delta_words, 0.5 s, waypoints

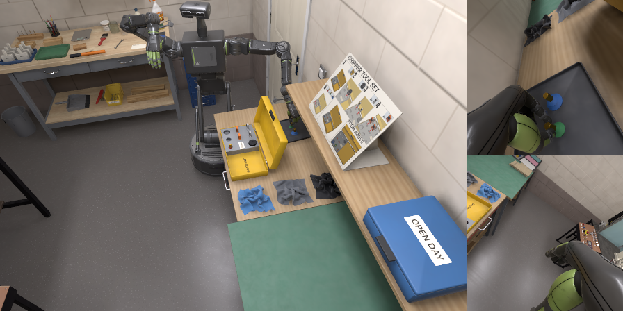R -473 892 1601, 0 100 0, 0 0 -100, 96, tips 15 -12 123, 21 106 124, 4 106 125, -13 107 122, -28 104 102. L 311 1354 1538, 1 100 0, -48 0 88, 0, tips 15 -34 124, 17 -54 125, 7 -43 68, -10 -40 60, -21 -39 54. Base. Camera 1397, -4 73 68, 100 6 0

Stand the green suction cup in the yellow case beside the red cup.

R away 1 tipaway 0 L left 2 up 8 away 2 close 1t502487496i502513495m500499495r499498497l500499498 B500500500
